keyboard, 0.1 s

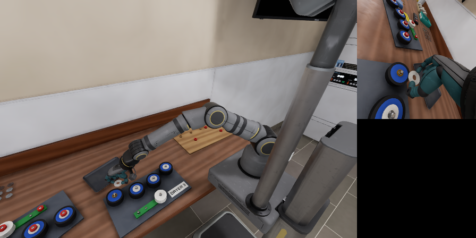R -245 618 476, 0 100 1, -100 0 4, 18, tips 14 18 91, 14 58 92, 5 38 54. Base. Camera 1540, 1 51 86, 100 -3 0

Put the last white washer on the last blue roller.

> a2 f6 s3 x15 thumb 1 1 0
